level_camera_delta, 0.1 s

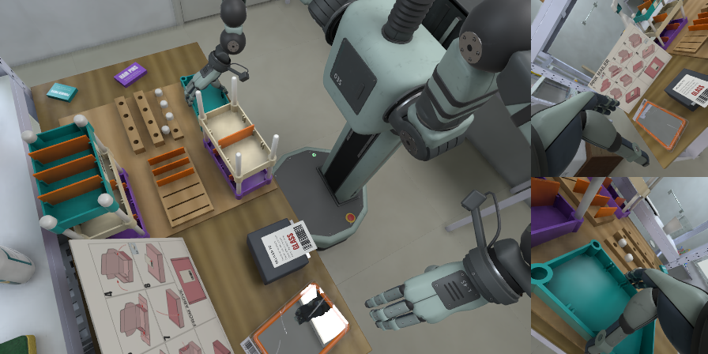R -123 745 631, 1 100 0, -91 1 -42, 81, tips 13 -21 98, 18 97 99, 3 97 101, -10 97 99. L 239 458 39, 0 100 0, 91 0 41, 81, tips 13 10 103, 18 -89 104, 3 -89 105, -11 -90 102. Base. Camera 1576, 7 90 44, 100 -8 0

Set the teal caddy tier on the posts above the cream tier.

R499485501500500500500t499526507i500483506m500489503r501496502 L500500500
